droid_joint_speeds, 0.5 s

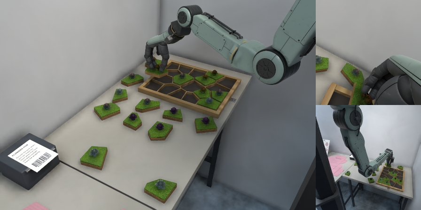R joints -16 10 92 6 -66 -10, 614 196 99, 0 1 -100, 91 42 0, 25, tips 20 34 149, 31 78 150, 8 78 150, -13 51 69. Torso joints 771. Base. Camera -337 622 671, 73 -33 -59, -40 -92 2

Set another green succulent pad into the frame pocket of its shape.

[0.31, 0.11, -0.18, 0.01, 0.07, -0.03, 0.91, 0.000, 0.000, 0.000, 0.000, 0.000, 0.000, 0.000, 0.000, 0.000, 0.000, 0.000, 0.000, 0.000, 0.000, 0.000, 0.000]
